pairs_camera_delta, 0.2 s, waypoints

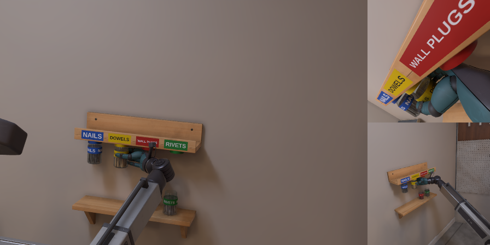R -238 119 1873, -97 -11 23, 24 -15 96, 50, tips 15 12 123, 21 76 123, 4 77 123, -13 77 120, -28 75 108. Base. Camera 1588, 7 -98 -17

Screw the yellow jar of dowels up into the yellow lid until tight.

position x=+2 y=+0 z=+2 rotation rx=+0.7 ry=-9.1 rz=-1.7 grip=-15 thumb thumb_x=+0 thumb_y=+10 thumb_z=-2 index index_x=+0 index_y=-5 index_z=+0 middle middle_x=+0 middle_y=-2 middle_z=+0 ring ring_x=+0 ring_y=-2 ring_z=+0 little little_x=+0 little_y=-1 little_z=+0 | base forward=+0 left=+0 turn_left=+0.0
